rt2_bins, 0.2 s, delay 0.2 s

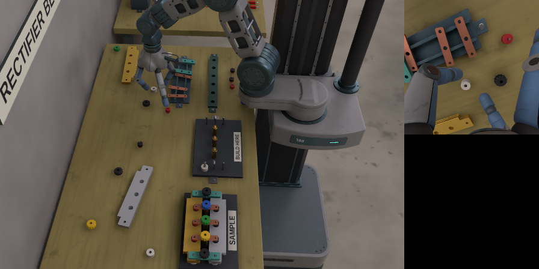R -64 -511 53, 0 0 -100, 39 -92 0, 49, tips 0 -34 158, 124 0 138, 0 34 157, -124 0 138. Base. Camera 1127 -303 1122, -67 -2 -75, -5 100 1

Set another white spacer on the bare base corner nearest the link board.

0 125 126 127 128 128 124 177 128 128 128 128 128 128 128 128 128 128 128 128 128 128 128
